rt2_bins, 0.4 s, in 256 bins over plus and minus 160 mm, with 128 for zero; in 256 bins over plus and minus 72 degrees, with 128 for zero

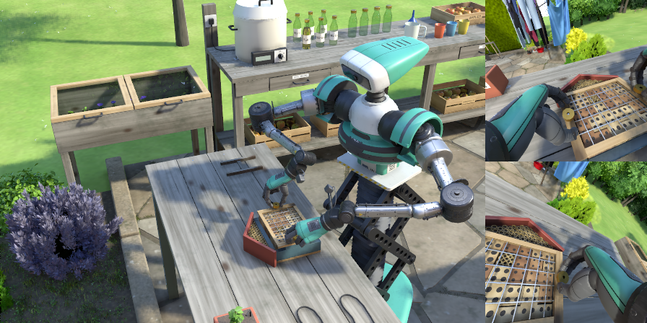R 425 -91 101, 2 0 -100, 77 -64 1, 20, tips 14 28 124, 24 63 125, 7 63 125, -10 43 56, -22 41 51. L 481 106 97, -7 -50 -86, -95 29 -9, 52, tips 16 -14 124, 24 -80 126, 7 -80 125, -10 -40 66, -21 -39 59. Base. Camera 1414 1174 1263, -48 -71 -52, -82 57 -4

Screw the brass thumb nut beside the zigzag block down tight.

0 127 128 128 128 128 136 197 127 118 130 129 133 129 128 131 129 128 128 128 128 128 128 128 128 128 128 128 128 112 128 128 128 128 128 128 128 128 128 128 128 128 128 128 128 128 128 128
